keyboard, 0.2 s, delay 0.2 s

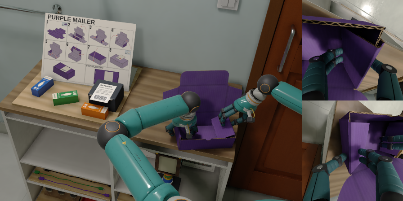R 337 928 982, -41 90 12, -90 -39 -16, 28, tips 0 -23 145, 12 21 146, -12 23 146. L 153 973 961, -3 95 31, -99 1 -12, 44, tips 0 31 145, 12 -29 146, -12 -31 147. Base. Camera 995, 2 64 76, 100 -4 0

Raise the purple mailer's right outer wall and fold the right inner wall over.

R> d1 r1 w1 q1 j3 index 0 1 1 L> z2
